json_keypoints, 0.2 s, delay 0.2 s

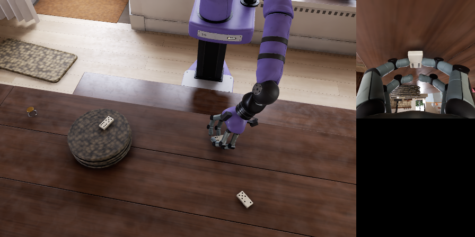R 697 77 18, 20 -49 -85, 93 38 0, 20, tips 18 -18 130, 18 19 130, -18 13 129, -18 -13 129. Camera 1248 53 855, -59 -11 -80, -19 98 0
{"arm": {"points": [672.4, 135.5, 119.6, 678.0, 68.9, 17.9, 715.2, 84.2, 17.9], "thumb": [18.4, -17.5, 130.2], "index": [18.4, 18.8, 130.3], "middle": [-18.4, 13.3, 128.8], "ring": [-18.4, -13.4, 128.8]}}

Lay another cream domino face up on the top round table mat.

{"arm": {"points": [686.0, 69.2, 156.5, 707.2, 7.7, 54.9, 729.3, 20.7, 54.9], "thumb": [18.4, -14.8, 129.1], "index": [18.4, 14.8, 128.3], "middle": [-18.4, 14.3, 128.8], "ring": [-18.4, -14.4, 128.8]}}
